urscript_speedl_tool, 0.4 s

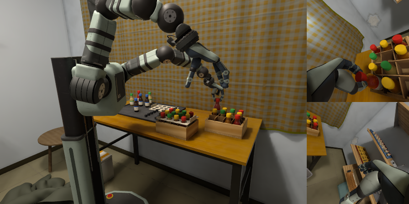R 144 93 506, 0 100 0, 99 0 -10, 81, tips 13 -10 103, 18 89 104, 3 90 105, -11 90 102. L 389 301 1085, 1 100 -1, -99 1 -15, 21, tips 13 -23 104, 19 -56 105, 6 -56 105, -8 -36 46. Base. Camera 472, -1 27 96, 100 4 0

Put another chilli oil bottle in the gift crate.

speedl(in_tool([0.000, 0.000, 0.000, 0.00, 0.00, 0.00]), a=5) # right
rq_move(0) # right
set_thumb([0.000, 0.000, 0.000]) # right
set_index([0.000, 0.000, 0.000]) # right
set_middle([0.000, 0.000, 0.000]) # right
set_ring([0.000, 0.000, 0.000]) # right
speedl(in_tool([0.000, -0.001, 0.064, 0.00, 0.00, -0.01]), a=5) # left
rq_move(236) # left
set_thumb([0.000, 0.000, 0.000]) # left
set_index([0.000, 0.000, 0.000]) # left
set_middle([0.000, 0.000, 0.000]) # left
set_ring([0.000, 0.000, 0.000]) # left
set_base([0.000, 0.000, 0.000])
